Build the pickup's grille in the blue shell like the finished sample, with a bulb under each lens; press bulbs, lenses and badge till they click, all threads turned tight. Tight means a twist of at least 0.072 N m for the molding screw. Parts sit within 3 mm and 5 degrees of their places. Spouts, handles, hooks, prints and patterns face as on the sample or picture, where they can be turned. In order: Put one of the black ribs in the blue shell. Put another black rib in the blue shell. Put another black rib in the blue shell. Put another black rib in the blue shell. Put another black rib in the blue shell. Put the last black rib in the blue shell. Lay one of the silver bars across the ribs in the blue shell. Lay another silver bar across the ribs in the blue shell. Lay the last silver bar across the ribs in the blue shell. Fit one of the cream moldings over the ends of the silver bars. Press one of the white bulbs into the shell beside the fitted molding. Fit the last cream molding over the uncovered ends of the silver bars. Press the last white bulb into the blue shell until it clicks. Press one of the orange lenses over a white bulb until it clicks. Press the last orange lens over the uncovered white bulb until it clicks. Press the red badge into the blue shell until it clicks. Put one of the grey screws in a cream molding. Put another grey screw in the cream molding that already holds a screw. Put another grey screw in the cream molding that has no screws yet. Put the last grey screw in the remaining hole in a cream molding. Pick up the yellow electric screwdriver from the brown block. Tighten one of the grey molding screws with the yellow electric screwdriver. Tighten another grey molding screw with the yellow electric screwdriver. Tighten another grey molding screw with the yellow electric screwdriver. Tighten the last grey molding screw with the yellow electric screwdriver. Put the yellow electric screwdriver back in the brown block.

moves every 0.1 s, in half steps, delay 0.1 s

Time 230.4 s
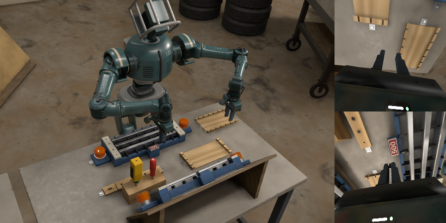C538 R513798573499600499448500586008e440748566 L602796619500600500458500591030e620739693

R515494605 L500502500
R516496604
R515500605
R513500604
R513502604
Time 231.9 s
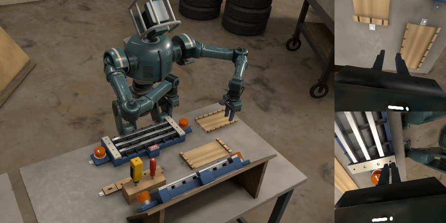C538 R522803629499600499448500586008e475755573 L602796619500600500458500591030e620739693

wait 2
R500502500
R500508500
R501512502
R501512502
R503510500
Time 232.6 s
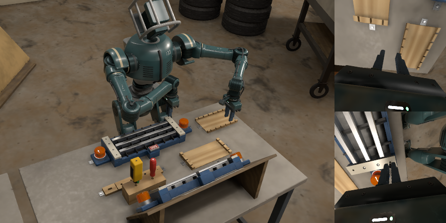C538 R522805629499600499448500586008e475756573 L602796619500600500458500591030e620739693

R502510499
R500512500
R498512501
R500512500
R500512500
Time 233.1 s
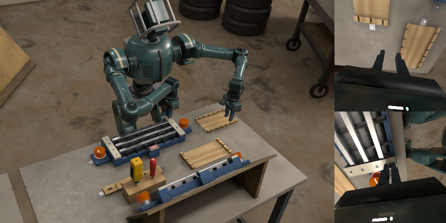C538 R522808629499600499448500586008e474757573 L602796619500600500458500591030e620739693

R500512500
R500510500
hold
hold
R500500500500500500513
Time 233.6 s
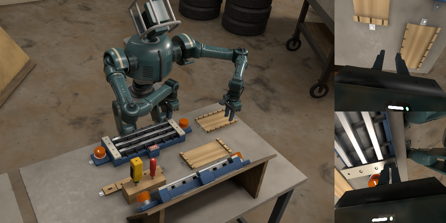C538 R522810629499600499448500586008e474759573 L602796619500600500458500591030e620739693

hold
hold
hold
hold
R500492500
R500478497
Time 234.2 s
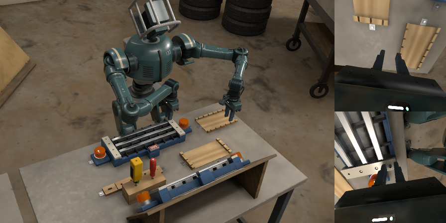C538 R522810629499600499448500586021e474758573 L602796619500600500458500591030e620739693

R495468476500494500500
R488464447500486500500
R481472420500482500500
R480484404500480500500
R478494398500480500500
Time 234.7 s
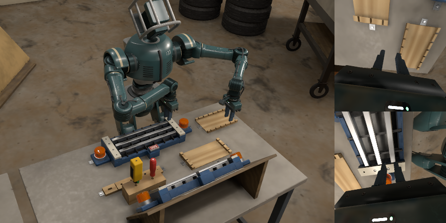C538 R519802614499600500438500579021e461752568 L602796619500600500458500591030e620739693

R477498396500478500500
R478500395500478500500
R478502395498478501500
R478500395498478501500
R478500398499478498500
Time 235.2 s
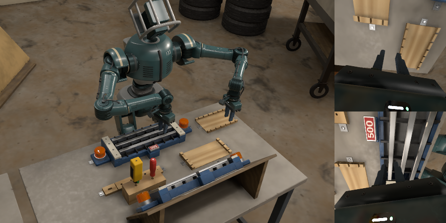C538 R512802586498600500424499565021e442749566 L602796619500600500458500591030e620739693

R478500398499480498500
R477502396500480500500
R478504395498478501500
R479510396498478501500
R479518399500478500500
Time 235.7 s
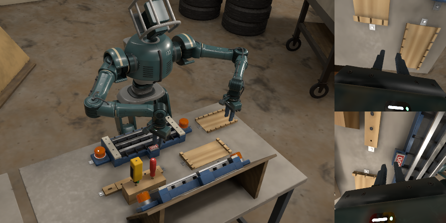C538 R506803559499600500413499550021e433747567 L602796619500600500458500591030e620739693

R477526400500478500500
R481540412499480498500
R487554431497480500500
R492552459498486501500
R497540482500492500500
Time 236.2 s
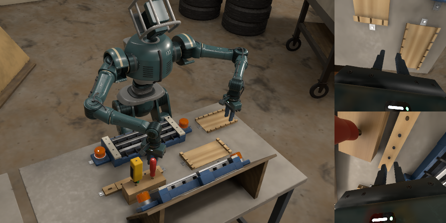C538 R501813540498600500406499535021e433750567 L602796619500600500458500591030e620739693

R500522497
hold
R501502502
hold
hold
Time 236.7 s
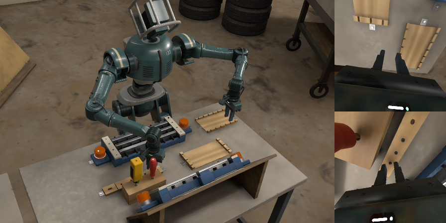C538 R501817538499600500406499533021e434752567 L602796619500600500458500591030e620739693

hold
R500510500
R501522502500500500497
R501526502
R500520500
R500510500
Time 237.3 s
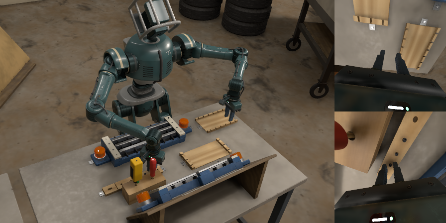C538 R501821539499600500406499533018e434753567 L602796619500600500458500591030e620739693

R500504500
hold
R500500500500500500482
hold
hold
hold
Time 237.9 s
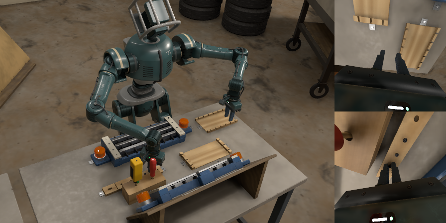C538 R501822539499600500406499533009e434754567 L602796619500600500458500591030e620739693

hold
hold
R499488498497498500500
R500472500
R505448506
R510430517e496466495
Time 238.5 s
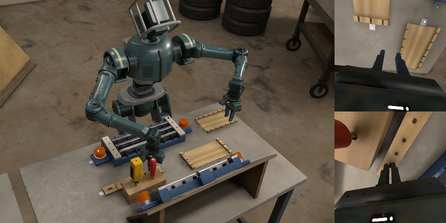C538 R501818539499600499405500532008e434753567 L602796619500600500458500591030e620739693

R520424538
R532432558
R542448576
R548460584
R549472585
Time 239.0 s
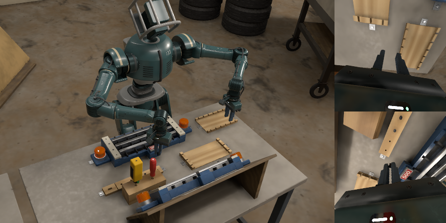C538 R509801552499600499405500532008e436746566 L602796619500600500458500591030e620739693

R549480588
R550486590
R551490591
R551494591
R550496590
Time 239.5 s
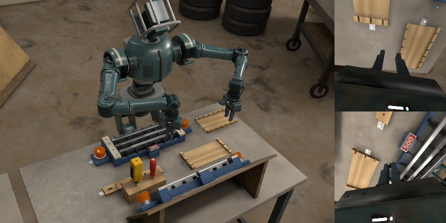C538 R523797576499600498405500532008e448745565 L602796619500600500458500591030e620739693

R552500588503500500500
R552506588
R547518582
R539526568
R522528541
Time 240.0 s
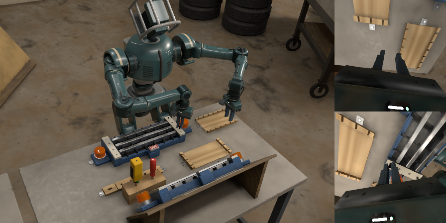C538 R537799600499600499405499532008e470748570 L602796619500600500458500591030e620739693

R509524516
R501516502
R500508500
hold
hold
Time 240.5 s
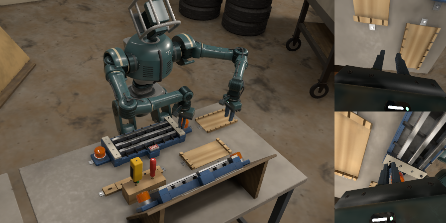C538 R539803602499600499405499532008e472750570 L602796619500600500458500591030e620739693

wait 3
R500504500
R502508499
R502512499
R501512502
R501512502
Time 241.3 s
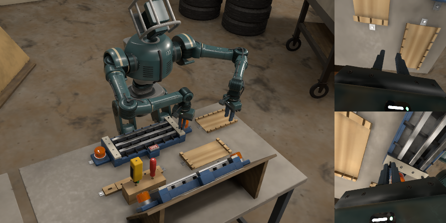C538 R539805602499600499405499532008e472750571 L602796619500600500458500591030e620739693

R500512500
R500512500
R500512500
R500512500
R500512500
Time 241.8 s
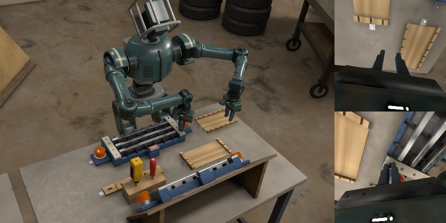C538 R539808602499600499405499532008e472752571 L602796619500600500458500591030e620739693

R500510500
R500510500
hold
hold
R502502499500500500513
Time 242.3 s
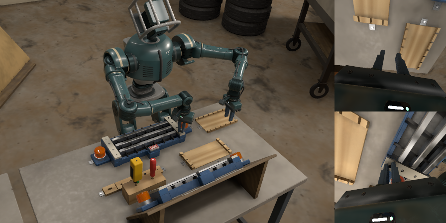C538 R539810602499600500405499532008e472753571 L602796619500600500458500591030e620739693

hold
hold
hold
hold
R500488500
R498476497
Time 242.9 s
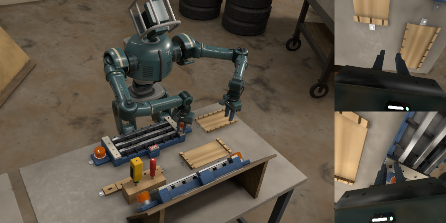C538 R539811602499600500405499532021e472753571 L602796619500600500458500591030e620739693

R485466476499496498500
R466464450499492498500
R453474428500490500500
R446486415500488500500
R444496412500488500500
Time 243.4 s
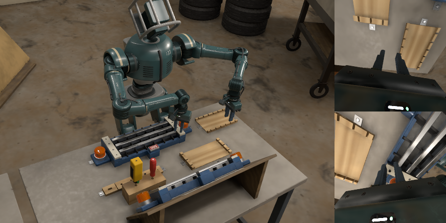C538 R531803590499600499404500527021e459748567 L602796619500600500458500591030e620739693

R443500411498488501500
R443500411498488501500
R443500411500488500500
R443500411500488500500
R443502411498488501500
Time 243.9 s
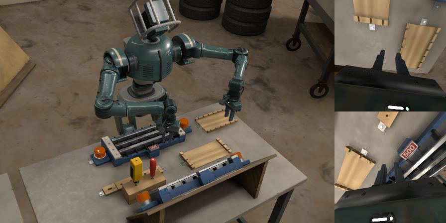C538 R517802569499600499401500517021e443747565 L602796619500600500458500591030e620739693

R444506409498488501500
R445510411498488501500
R444518412500488500500e466494505
R446526415500488500500
R454542430498488501500
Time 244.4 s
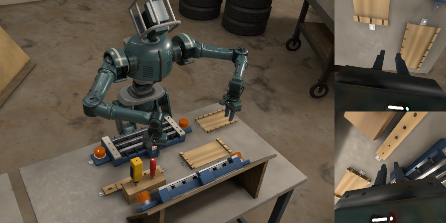C538 R502805546499600499400499506021e431746567 L602796619500600500458500591030e620739693

R466556446497490500500
R479550468499492498500
R491536487500496500500
R499520498
hold
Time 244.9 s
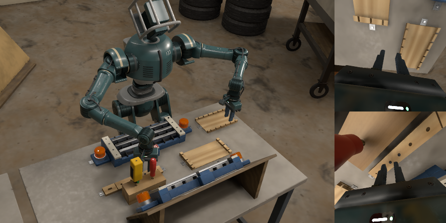C538 R493816534499600499400499498021e428749568 L602796619500600500458500591030e620739693

hold
hold
hold
R501512502
R501522502500500500497
R500526500
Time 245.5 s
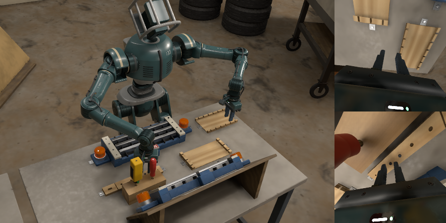C538 R494818534499600499400499498021e429750568 L602796619500600500458500591030e620739693

R500520500
R500512500
hold
hold
R500500500500500500482
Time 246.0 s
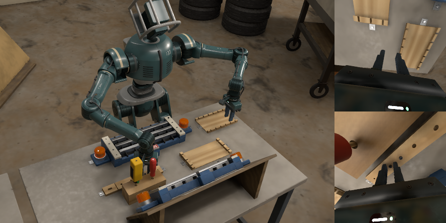C538 R494822534499600499400499498018e429752568 L602796619500600500458500591030e620739693

hold
hold
hold
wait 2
R500484500
R498466501
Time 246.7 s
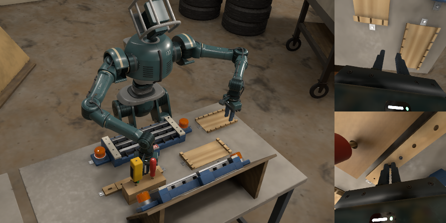C538 R494822534499600499400499498008e429752568 L602796619500600500458500591030e620739693

R491440509
R480422517
R459420535
R439432552
R425450564
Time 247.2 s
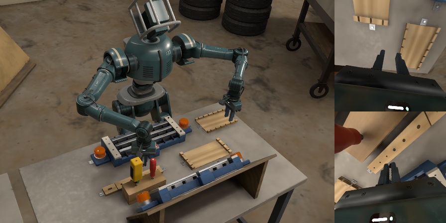C538 R488805540499600498400499498008e417744570 L602797619500600500458500591030e620739693

R420464570
R417476573
R415484574
R414492575
R414494575
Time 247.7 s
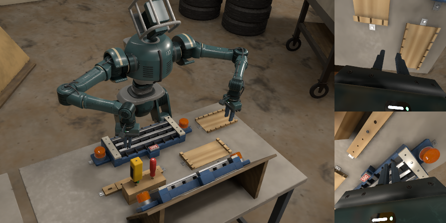C538 R467797559500600498400500498008e394741584 L602796619500600500458500591030e620739693

R414498575
R415504574
R422516569
R432526559e449488586
R457530539e472494557
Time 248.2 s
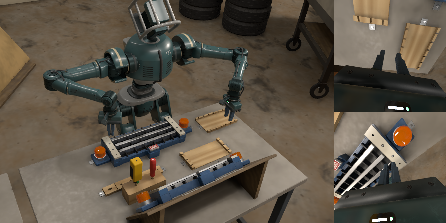C538 R447797576500600499400500498008e378737604 L602796619500600500458500591030e620739693

R482528516e491500521
R495518504501500502500
R499508498
hold
hold
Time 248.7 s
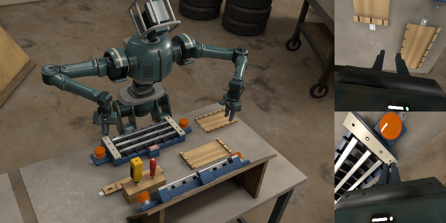C538 R441803581499600500400499498008e374737611 L602796619500600500458500591030e620739693

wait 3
R500504500
R503508500
R503510500
R501512502
R500512500
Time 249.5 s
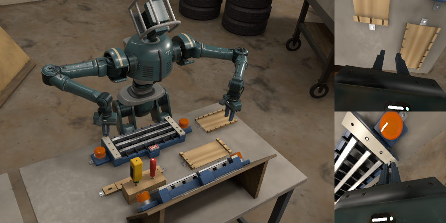C538 R442804581499600500400499498008e375737611 L602796619500600500458500591030e620739693

R500512500
R500512500
R500512500
R500512500
R500512500
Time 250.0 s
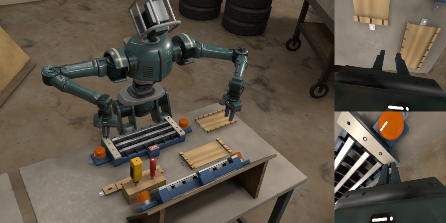C538 R442808581499600500400499498008e375737610 L602796619500600500458500591030e620739693

R500512500
R500508500
hold
R501500502
hold
hold
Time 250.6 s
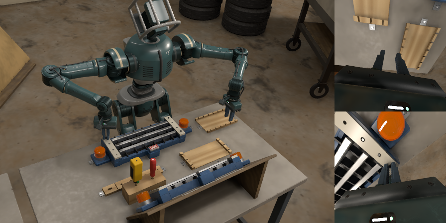C538 R442810581499600499400499498008e375737609 L602796619500600500458500591030e620739693

R501500502502500499513
hold
hold
hold
R499492498
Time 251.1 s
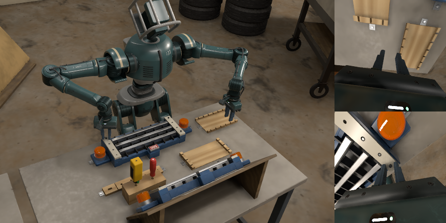C538 R442810582500600500400500498021e375737610 L602796619500600500458500591030e620739693

R500482497
R511470487
R531464468
R549470445
R561482431
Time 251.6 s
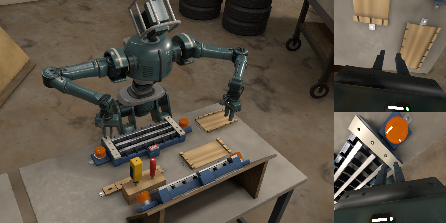C538 R446803577500600500400500498021e377737607 L602796619500600500458500591030e620739693

R566492425
R570498422
R570500422497500500500
R570502422e574506434
R570504422
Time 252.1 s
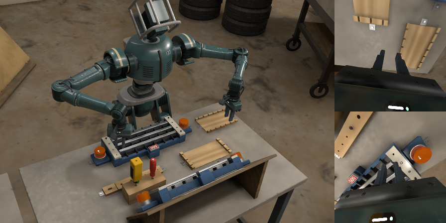C538 R463802557499600500400499498021e393742586 L602796619500600500458500591030e620739693

R570508422
R568516424
R566526425
R558538433
R547554446
